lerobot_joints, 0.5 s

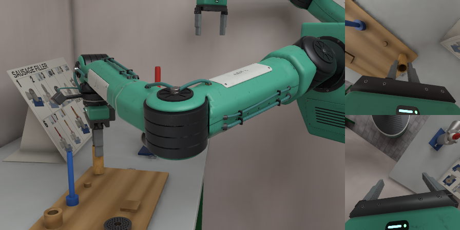R joints 123 4 -96 70 -58 98 -113, 573 75 369, 0 0 -100, 0 100 0, 110. L joints -40 78 45 107 82 -98 -99, 405 615 77, -1 0 -100, 95 -30 -1, 27. Torso joints 594. Camera -384 981 393, 77 -59 -25, -61 -80 2
{"right_j1.pos": 122.5, "right_j2.pos": 3.8, "right_j3.pos": -95.8, "right_j4.pos": 69.9, "right_j5.pos": -58.3, "right_j6.pos": 97.8, "right_j7.pos": -113.3, "right_grip.pos": 100, "left_j1.pos": -39.5, "left_j2.pos": 78.0, "left_j3.pos": 45.4, "left_j4.pos": 106.7, "left_j5.pos": 82.5, "left_j6.pos": -97.8, "left_j7.pos": -99.4, "left_grip.pos": 24, "t1.pos": 594.2}

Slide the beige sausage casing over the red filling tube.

{"right_j1.pos": 122.5, "right_j2.pos": 3.9, "right_j3.pos": -95.8, "right_j4.pos": 69.9, "right_j5.pos": -58.3, "right_j6.pos": 97.8, "right_j7.pos": -113.4, "right_grip.pos": 100, "left_j1.pos": -34.7, "left_j2.pos": 81.8, "left_j3.pos": 49.4, "left_j4.pos": 107.8, "left_j5.pos": 87.8, "left_j6.pos": -105.9, "left_j7.pos": -95.5, "left_grip.pos": 23, "t1.pos": 594.3}
